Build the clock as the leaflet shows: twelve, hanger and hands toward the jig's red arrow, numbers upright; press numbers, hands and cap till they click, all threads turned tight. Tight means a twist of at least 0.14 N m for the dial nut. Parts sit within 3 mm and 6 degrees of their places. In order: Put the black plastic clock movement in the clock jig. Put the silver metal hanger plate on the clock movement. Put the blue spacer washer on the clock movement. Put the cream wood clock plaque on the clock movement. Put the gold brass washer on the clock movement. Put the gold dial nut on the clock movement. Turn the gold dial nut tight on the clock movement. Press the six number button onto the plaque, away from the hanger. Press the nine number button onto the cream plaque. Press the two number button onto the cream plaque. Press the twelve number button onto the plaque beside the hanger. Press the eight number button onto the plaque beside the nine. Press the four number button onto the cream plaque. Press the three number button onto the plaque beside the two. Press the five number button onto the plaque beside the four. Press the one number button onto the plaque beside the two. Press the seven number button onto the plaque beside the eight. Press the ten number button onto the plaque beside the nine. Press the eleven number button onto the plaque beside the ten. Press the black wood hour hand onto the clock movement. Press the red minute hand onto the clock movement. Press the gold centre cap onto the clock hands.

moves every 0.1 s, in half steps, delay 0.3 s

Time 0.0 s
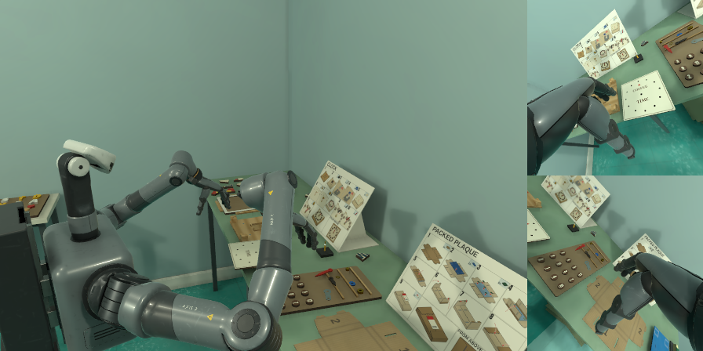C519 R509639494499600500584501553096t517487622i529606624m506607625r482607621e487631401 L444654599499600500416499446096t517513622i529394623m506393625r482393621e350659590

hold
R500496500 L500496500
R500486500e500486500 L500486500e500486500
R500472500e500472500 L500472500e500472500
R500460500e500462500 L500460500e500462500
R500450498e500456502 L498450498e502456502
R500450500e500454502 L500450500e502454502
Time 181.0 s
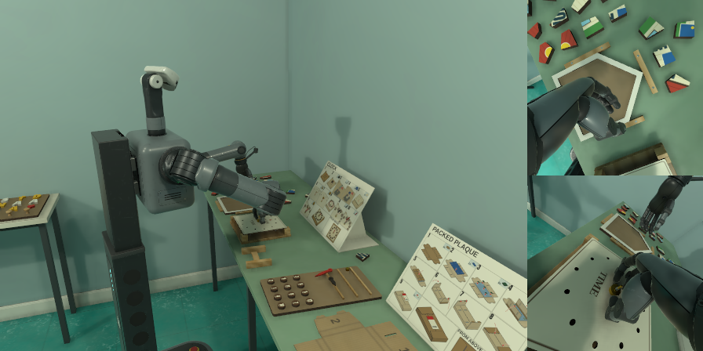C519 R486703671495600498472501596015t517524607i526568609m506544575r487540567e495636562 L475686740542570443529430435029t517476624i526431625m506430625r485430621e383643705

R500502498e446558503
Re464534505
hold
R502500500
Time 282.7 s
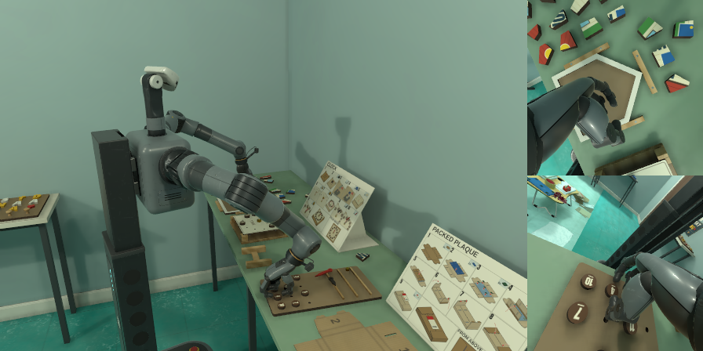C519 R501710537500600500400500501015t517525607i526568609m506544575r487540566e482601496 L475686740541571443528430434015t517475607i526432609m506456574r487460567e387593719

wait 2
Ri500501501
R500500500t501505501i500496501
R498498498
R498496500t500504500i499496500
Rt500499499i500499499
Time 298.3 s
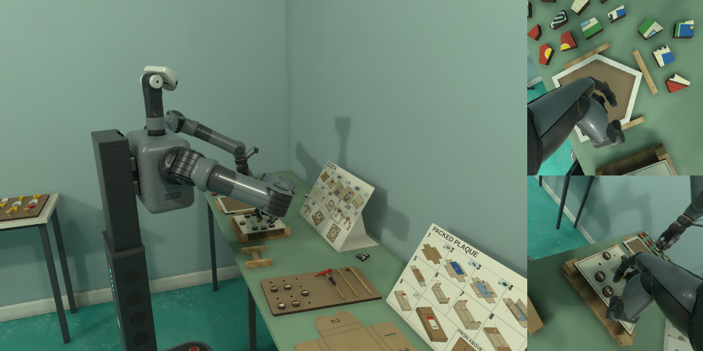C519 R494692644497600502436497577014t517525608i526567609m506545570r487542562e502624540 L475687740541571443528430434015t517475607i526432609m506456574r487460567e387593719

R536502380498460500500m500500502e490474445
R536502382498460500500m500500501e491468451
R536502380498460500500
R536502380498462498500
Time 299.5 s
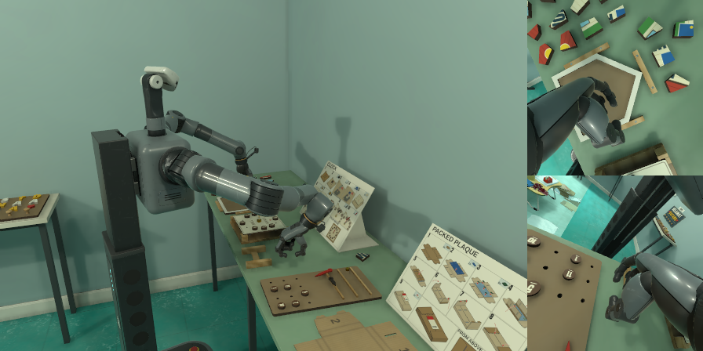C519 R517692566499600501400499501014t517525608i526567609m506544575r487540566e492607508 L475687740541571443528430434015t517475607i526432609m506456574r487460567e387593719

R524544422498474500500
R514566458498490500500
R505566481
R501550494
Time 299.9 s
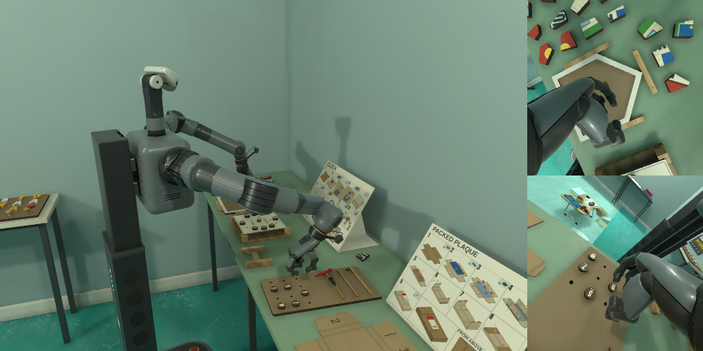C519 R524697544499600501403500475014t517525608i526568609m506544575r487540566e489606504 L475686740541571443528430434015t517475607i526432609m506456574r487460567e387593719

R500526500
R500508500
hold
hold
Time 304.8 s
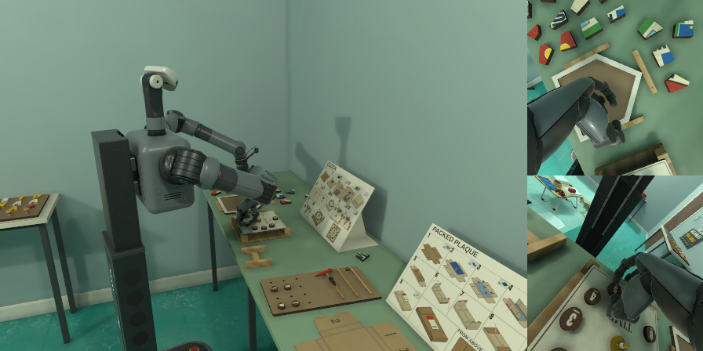C519 R471700657497600499405496469010t517528608i525564609m506545563r487542557e491631584 L475686740541571443528430434015t517475607i526432609m506456574r487460567e387593719

R496510499t502509497i499491496
R494508501
R494506501
R494508501
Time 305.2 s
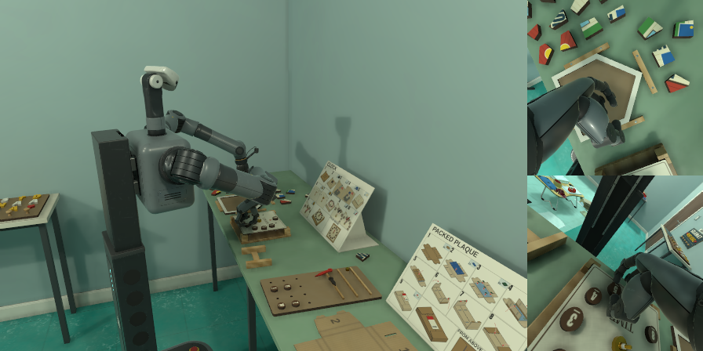C519 R471702657497600499405496470010t517528608i525564609m506545563r486543556e490632584 L475686740541571443528430434015t517475607i526432609m506456574r487460567e387593719

R498508500
R502510498498500500500
R500510498
R498512498
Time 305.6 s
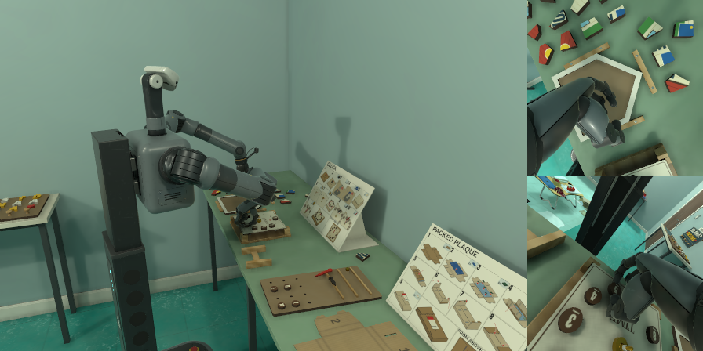C519 R470702657497600499405497470010t516528607i525563608m506545563r486543556e490632584 L475686740541571443528430434015t517475607i526432609m506456574r487460567e387593719

R498514498
R498514498
hold
hold
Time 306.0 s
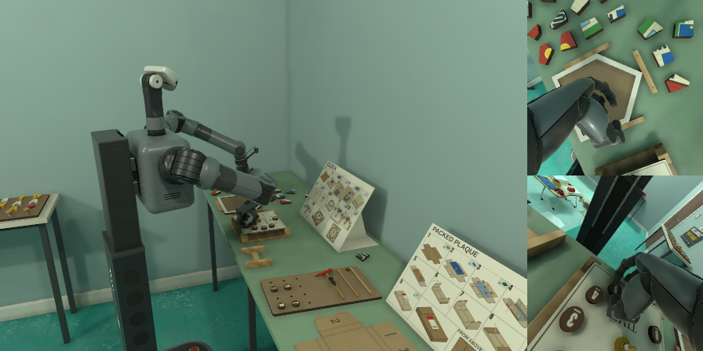C519 R471703657497600498405497470010t516528607i525563608m506545563r486543556e489632585 L475686740541571443528430434015t517475607i526432609m506456574r487460567e387593719

R498508498t501505499i500495498
R498502498t500500501i500499500
R498500498t500499500i500501500
Rt500498500i500502500
R498494498t500497501i500502500
R498484500t500498500
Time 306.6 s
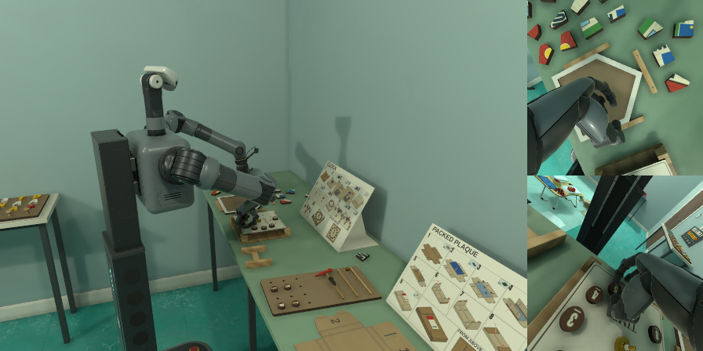C519 R471703657497600498405497470010t516528607i526564609m506545563r486543556e489632585 L475687740541571443528430434015t517475607i526432609m506456574r487460567e387593719

R498468500
R501456496i500501500m500500501r500500501e518480487
R505456481500504500500t501500500i500501500m500499505r500499505e528480470
R511464460500512500500i500501500m500500506r500497506
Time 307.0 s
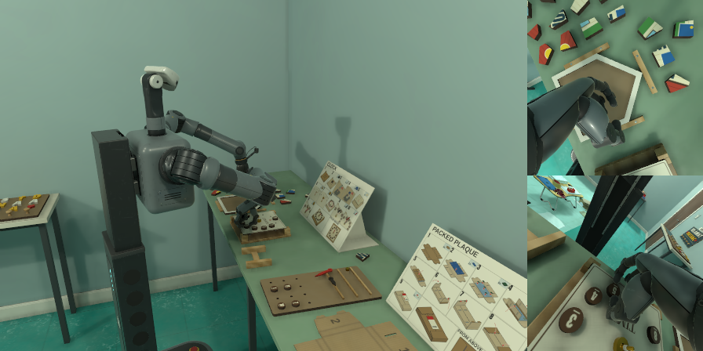C519 R470701657497600498405496470014t516525607i526566609m506545563r486543556e490631584 L475686740541571443528430434015t517475607i526432609m506456574r487460567e387593719

R522480426500520500500i500501500m500500506r500498507
R530494397500528500500m500500506r500499505
R532500382500530500500m500499505r500500504
R532500382500530500500e515484359
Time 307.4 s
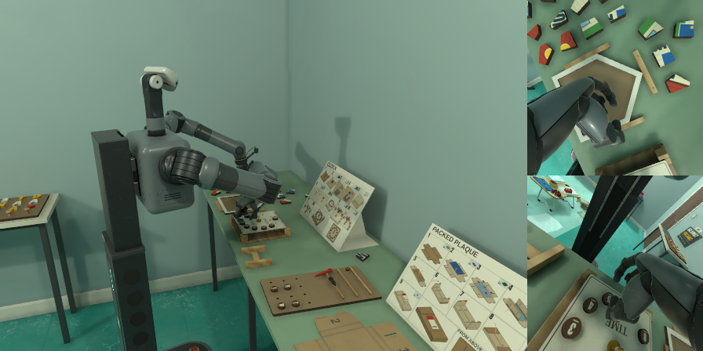C519 R472692651497600498403497476014t517525607i526567609m506544568r487541561e498629571 L475687740541571443528430434015t517475607i526432609m506456574r487460567e387593719

R530500383500530500500m500500502
R530500385500530500500r500500501
R530500385498530500500
R532500382498530498500
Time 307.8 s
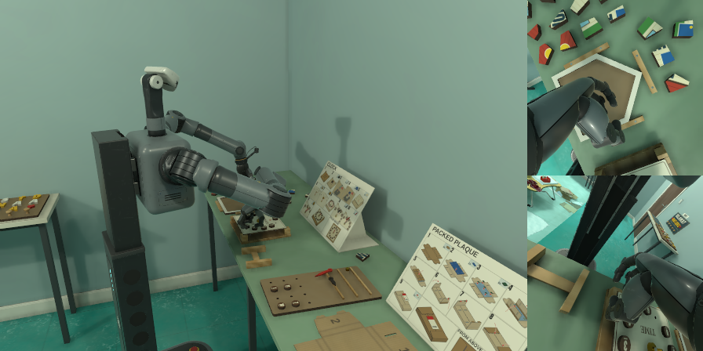C519 R479692626498600500400498498014t517525607i526568609m506544574r487540566e501626540 L476686740541571443528430434015t517475607i526432609m506456574r487460567e387593719

R530502383500530498500
R530502385500530500500e456430399
R530500385498530500500
R532500384498532500500
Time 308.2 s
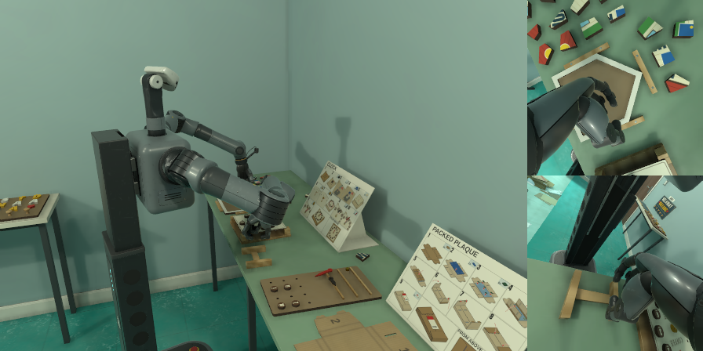C519 R485692600499600500402499521014t517525607i526568609m506544575r487540567e494617513 L475686740541571443528430434015t517475607i526432609m506456574r487460567e387593719

R530500385498532500500
R530500385500530500500
R531508387500532498500
R530520393498532498500
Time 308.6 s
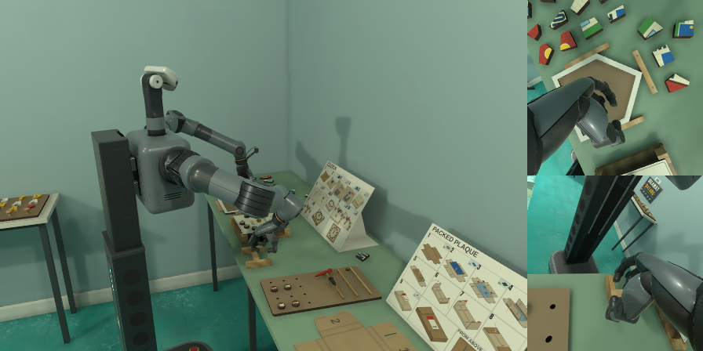C519 R492692575499600500410499544014t517525607i526568609m506544575r487540567e482599496 L475686740541571443528430434015t517475607i526432609m506456574r487460567e387593719

R522544424498520500500
R513564460
R504562483
R501546496
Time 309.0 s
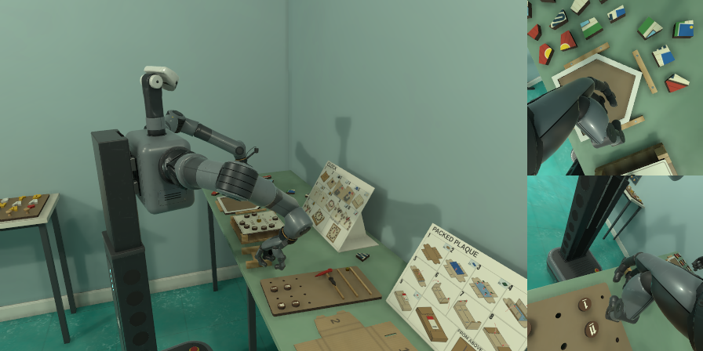C519 R498695552500600500423500564015t517525607i526568609m506544575r487540567e475589491 L475686740541571443528430434015t517475607i526432609m506456574r487460567e387593719

R498524500500500498500
hold
hold
hold
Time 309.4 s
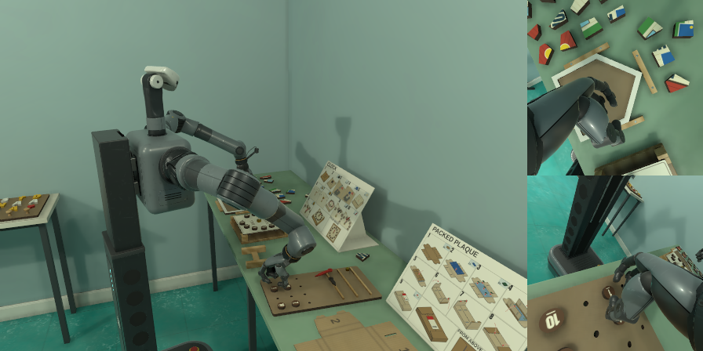C519 R499707548500600500424500564015t517525607i526568609m506544575r487540567e477597492 L475686740541571443528430434015t517475607i526432609m506456574r487460567e387593719

R502510502
R502520502
R500520500500502502500
R500514500
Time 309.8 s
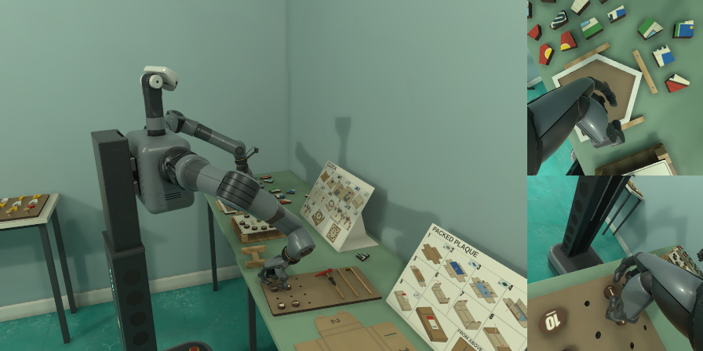C519 R499707548500600500424500565015t517525607i526568609m506544575r487540567e477597492 L475686740541571443528430434015t517475607i526432609m506456574r487460567e387593719

R498508500500500500500
hold
Ri500501501
Rt501500501
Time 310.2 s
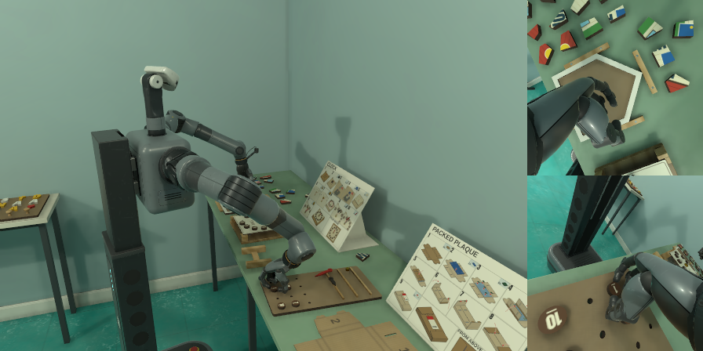C519 R499711549499600500424500565014t517525607i526567608m506544575r487540567e477600492 L475686740541571443528430434015t517475607i526432609m506456574r487460567e387593719

hold
Rt501501501i500500501
R498500498t500505501i499496501
R498496498t500505500
Rt500503500i500495500
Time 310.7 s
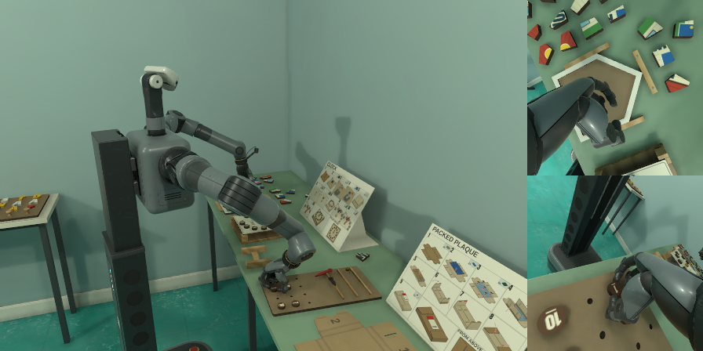C519 R499711549500600500424500565014t517525607i526567608m506544575r487540567e477600492 L475686740541571443528430434015t517475607i526432609m506456574r487460567e387593719

Rt501500499i500499499
Rt501503498i500497497m500500498r500500498
Rt501506497i500495496m500500497r500500497
R500494500i500495498
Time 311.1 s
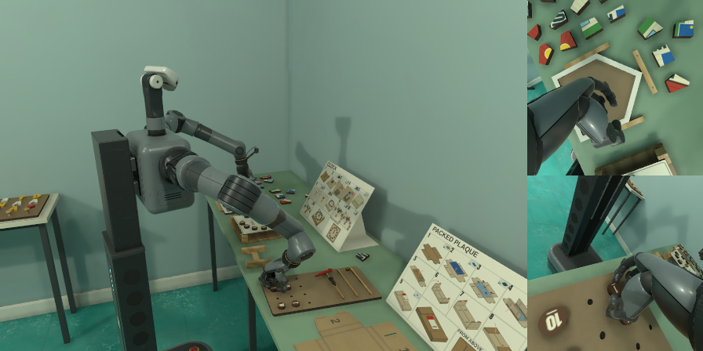C519 R499710548500600500424500565011t517527608i526565610m506544575r487540567e477599492 L475686740541571443528430434015t517475607i526432609m506456574r487460567e387593719

R500486500i500494498m500500497r500500497
R500472500m500500497r500500497
R500458502m500500497
R498438516m500500497r500500497
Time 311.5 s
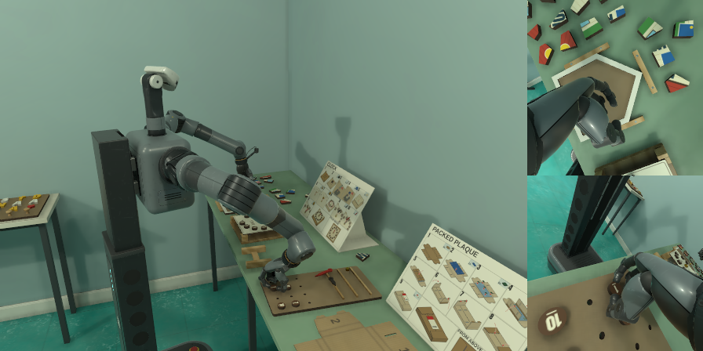C519 R499709548500600500424500565010t517528607i526564608m506544572r487540564e477598492 L475686740541571443528430434015t517475607i526432609m506456574r487460567e387593719

R501420534
R503436566m500500497r500500497
R504470600500498502500e528532516
R506492618m500500497r500501498e544564528
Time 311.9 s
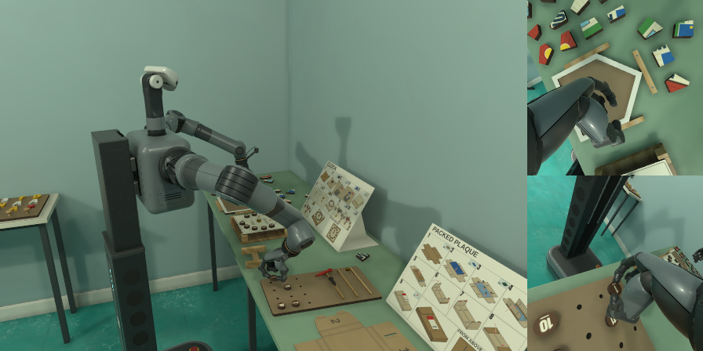C519 R499696552500600500424500565010t517528607i526564608m506544568r487540560e475589491 L475686740541571443528430434015t517475607i526432609m506456574r487460567e387593719

R509500622502498502500e547570536
R507500620
R503498621m500501499r500501499
R503500621502498500500
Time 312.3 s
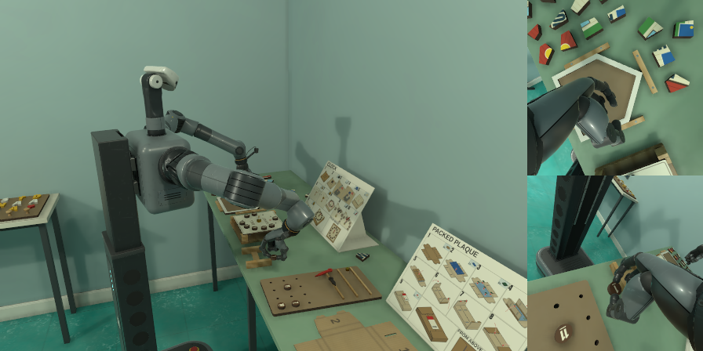C519 R501692576499600500423499564010t517528607i526564608m506544565r487541558e483600497 L475687740541571443528430434015t517475607i526432609m506456574r487460567e387593719

R505500621
R507500622e542548587
R507500620502500500500e537542594
R505498621502498502500e532534601
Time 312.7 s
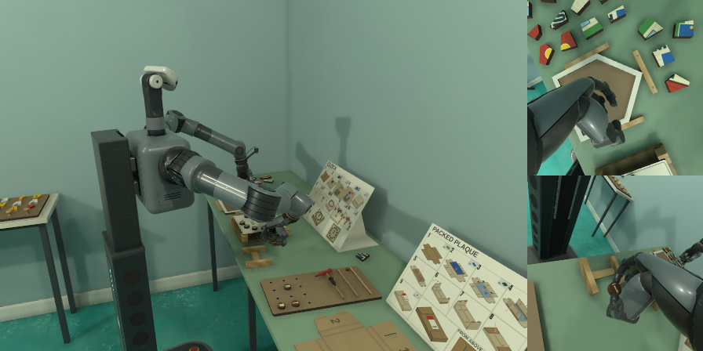C519 R501692602498600500422498563010t517528607i526564608m506545564r487542557e493615512 L475686740541571443528430434015t517475607i526432609m506456574r487460567e387593719

R505498621
R505500621
R504500619502500500500
R507500620502498500500
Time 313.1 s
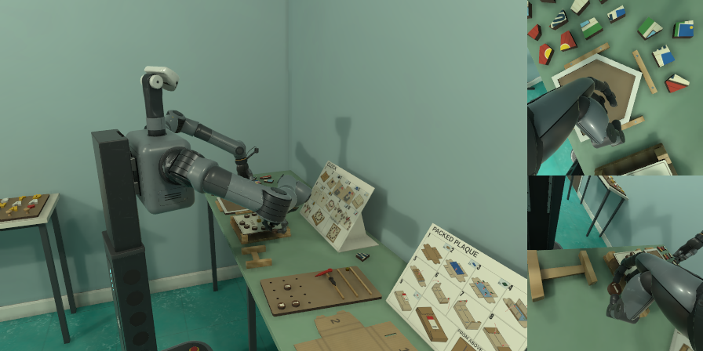C519 R503692629497600500421497562010t517528607i526564608m506545564r487542557e501623534 L475686740541571443528430434015t517475607i526432609m506456574r487460567e387593719

R507500620502498500500
R504512602
R503528578502500500500
R502538546
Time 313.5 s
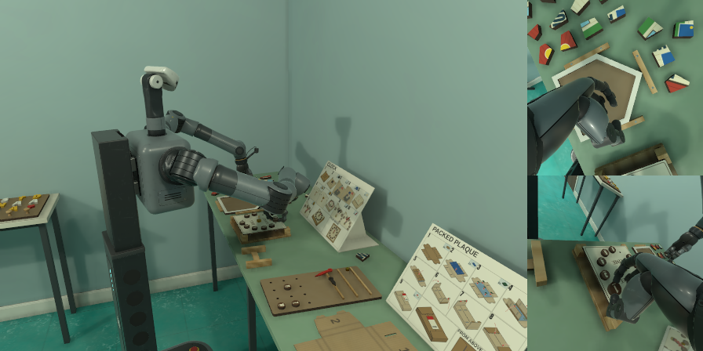C519 R504692655496600500420497560010t517528607i526564608m506545564r487542557e501627561 L475686740541571443528430434015t517475607i526432609m506456574r487460567e387593719

R502540518
R504530499
hold
hold
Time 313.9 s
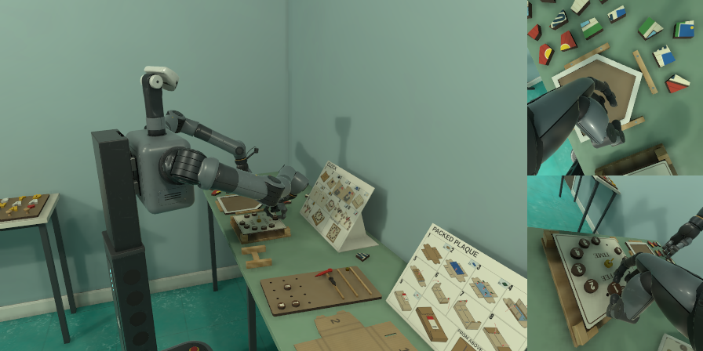C519 R504699667496600500420497560010t517528607i526564608m506545564r487542557e496629576 L475687740541571443528430434015t517475607i526432609m506456574r487460567e387593719

R500500500
Rt501506499r500501500
Rt502508498i500492497
R500502500500502500500i499491496e504494497
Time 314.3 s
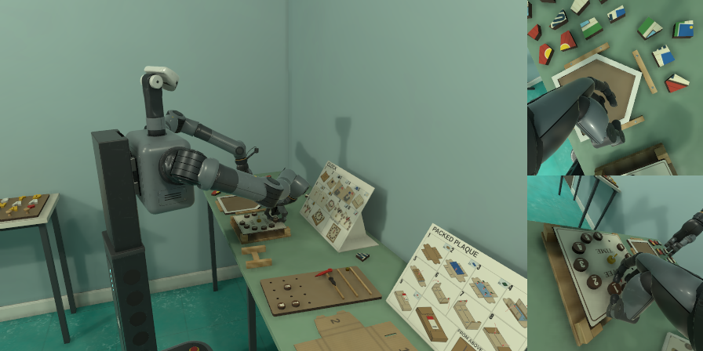C519 R505701666496600501420496560010t517528607i526564608m506545564r487542557e495630575 L475686740541571443528430434015t517475607i526432609m506456574r487460567e387593719

R500504502t502509497
R499506504500502500500
R497506506
R499506504
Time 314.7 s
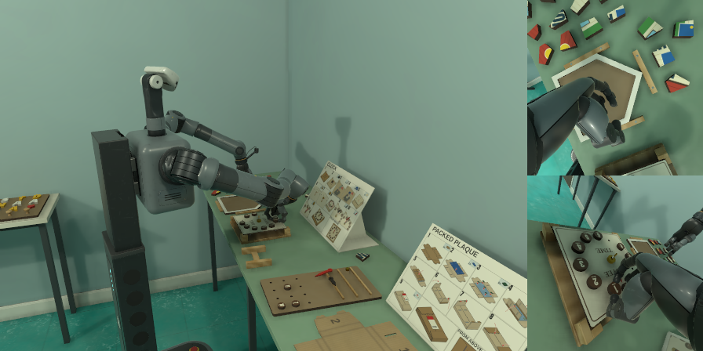C519 R505701667497600501421497561010t517528607i526564609m506545564r486543557e496629576 L475686740541571443528430434015t517475607i526432609m506456574r487460567e387593719

R500504500
R501506496
R501508496
R502512498
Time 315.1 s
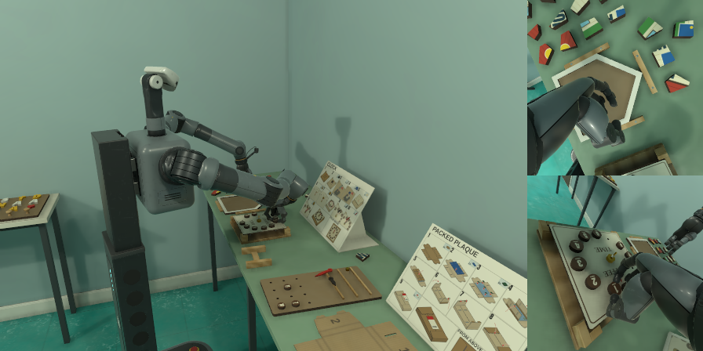C519 R504702668496600501421497562010t517528607i526564608m506545564r486543557e495630577 L475686740541571443528430434015t517475607i526432609m506456574r487460567e387593719

R502514498
R502514498
hold
hold
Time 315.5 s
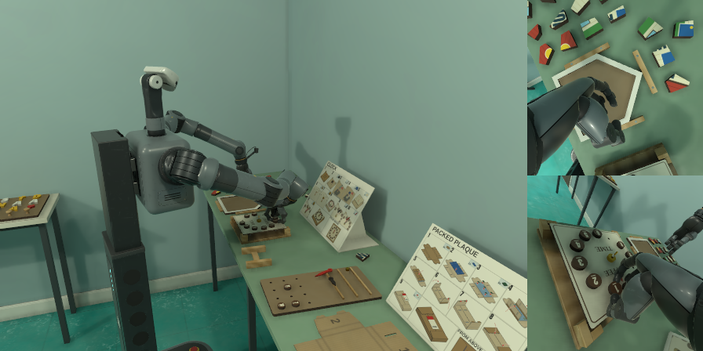C519 R504703667497600502421496562009t517528607i526563607m506545564r486543557e495630577 L475686740541571443528430434015t517475607i526432609m506456574r487460567e387593719

R502508498t502507498i500493498
R502504498t501503499i500497499
Rt500499500i500499500
R500502498i500501500
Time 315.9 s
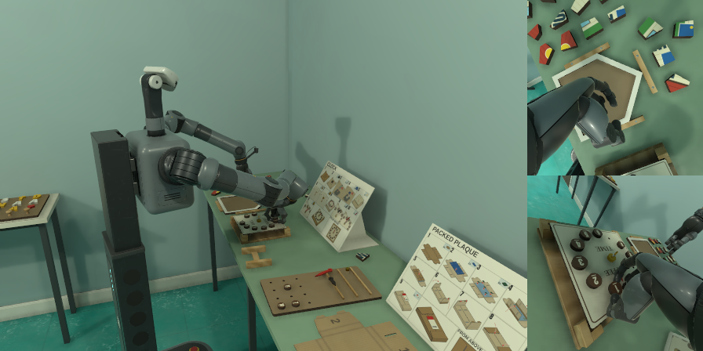C519 R504703667497600502421496562009t517528607i526563607m506545564r486543557e495630577 L475686740541571443528430434015t517475607i526432609m506456574r487460567e387593719

R500496498t500497501i500501500
R500488500500500498500t500498500i500501500
R500480500499500496500t500498500
R498476500499500494500t500499499
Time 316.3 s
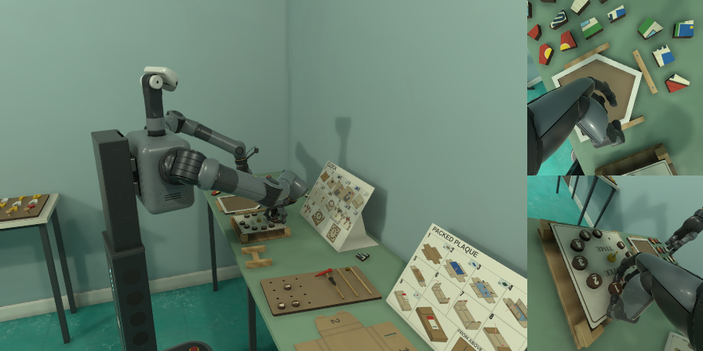C519 R504703667496600501421497562012t517527607i526566608m506545564r486543557e495630576 L475686740541571443528430434015t517475607i526432609m506456574r487460567e387593719

R498484500499500494500
Ri500501500m500499502r500499502
Rt500500501i500502501m500499505r500498506
Rm500500506r500497507
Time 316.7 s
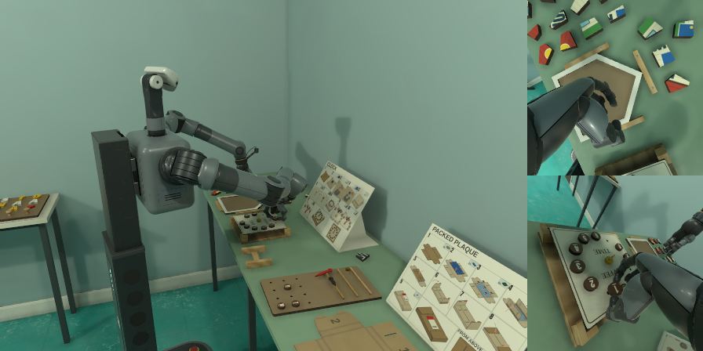C519 R504698667500600501421500562014t517525606i526566607m506545564r486543557e497628574 L475686740541571443528430434015t517475607i526432609m506456574r487460567e387593719

Rt501499501i500502501m500500506r500498506
Rm500500506r500499504
Rt501500500m500499505r500500503
R500508498t500501500i500499500
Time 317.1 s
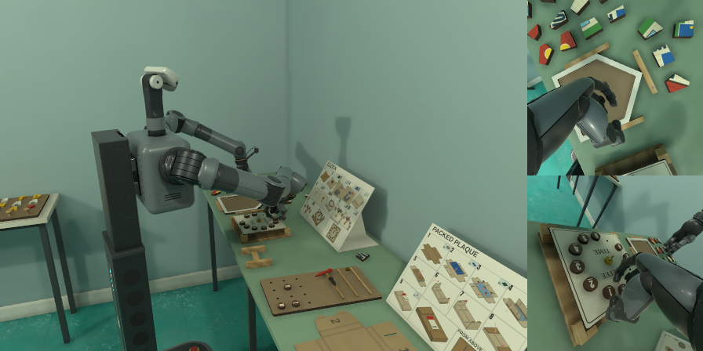C519 R504699667500600500421500562015t517525607i526568608m506544570r487540563e497628574 L475686740541571443528430434015t517475607i526432609m506456574r487460567e387593719

R500518498498500502500
R500522498
R500516500
R500510500
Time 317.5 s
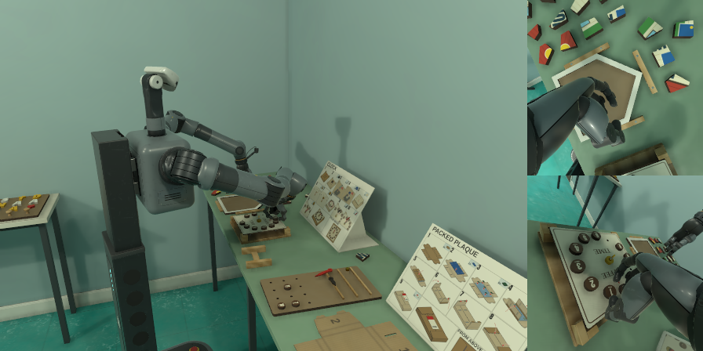C519 R504700667500600500421500562014t517525607i526568609m506543575r487540566e496629575 L475686740541571443528430434015t517475607i526432609m506456574r487460567e387593719

hold
hold
hold
Rt500504500i500496500
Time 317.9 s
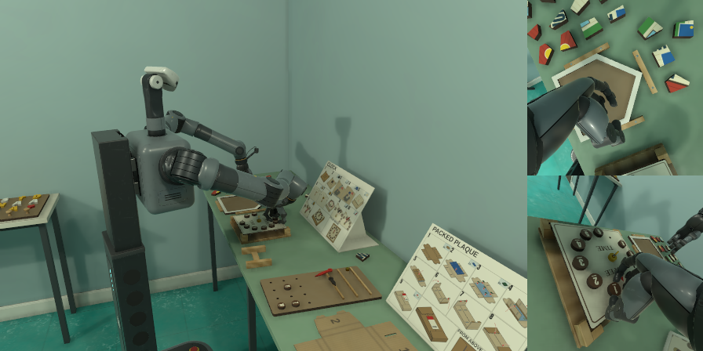C519 R504703667499600500421500562014t517525607i526567609m506543575r487540566e495630576 L475686740541571443528430434015t517475607i526432609m506456574r487460567e387593719

hold
Rt500504500i500496500
Rt500499500i500499500
Rt501502499i500498499m500500499r500500499
Rt501504498i500496498m500500497r500500497
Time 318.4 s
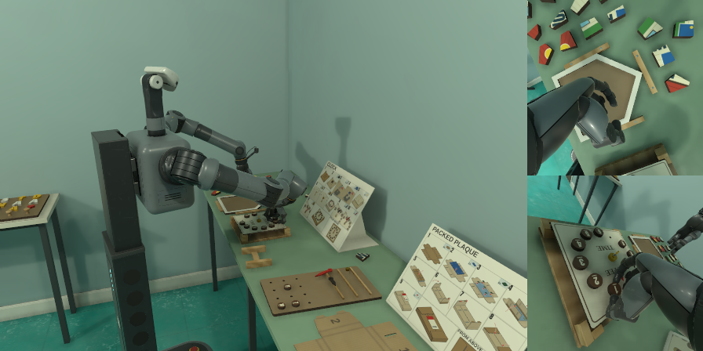C519 R504703667499600500421500562011t517527608i526565609m506543575r487540566e495630576 L475686740541571443528430434015t517475607i526432609m506456574r487460567e387593719

Rt501506498i500495498
Rt501506498i500494498m500500497r500500497
Rm500500497r500500497
Rm500500497
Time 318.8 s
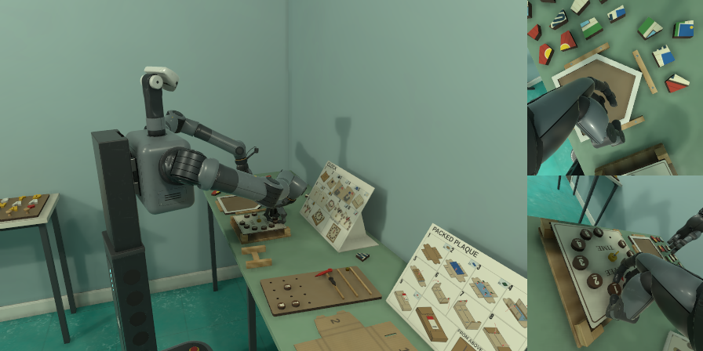C519 R504703667499600500421500562010t517527607i526564609m506543572r487540564e495630576 L475686740541571443528430434015t517475607i526432609m506456574r487460567e387593719

R498500500500496500500m500500497r500500497
R498500500500484500500m500500497r500500497
R498498500500476500500
R498498500500472500500m500500497r500501498
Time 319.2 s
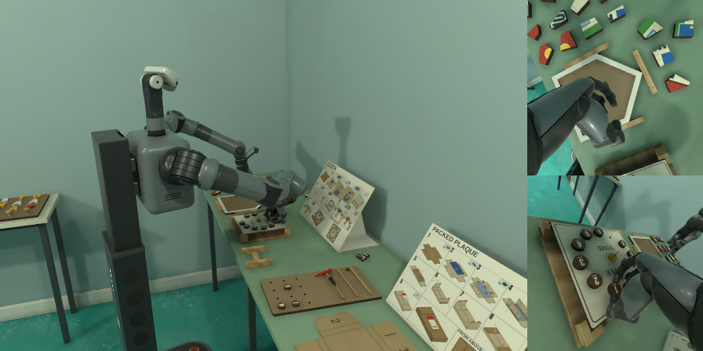C519 R504703667500600500421500561009t517528607i526564609m506544569r487540561e495630576 L475686740541571443528430434015t517475607i526432609m506456574r487460567e387593719

R498498500500476500500
R498500500500488500500
R498500500500496500500m500501498r500501499
hold
